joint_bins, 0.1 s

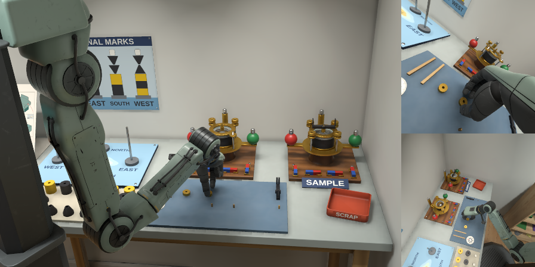R joints 8 -1 115 22 -84 -36, 530 34 46, 0 0 -100, 85 52 0, 26, tips 19 33 149, 31 78 151, 8 78 150, -13 51 68. Torso joints 666. Base. Camera -397 -781 878, 66 59 -46, 64 -76 -6

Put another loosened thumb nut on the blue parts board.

125 136 128 126 122 133 81 128 128 128 128 128 128 128 128 128 128 128 129 128 128 128 128
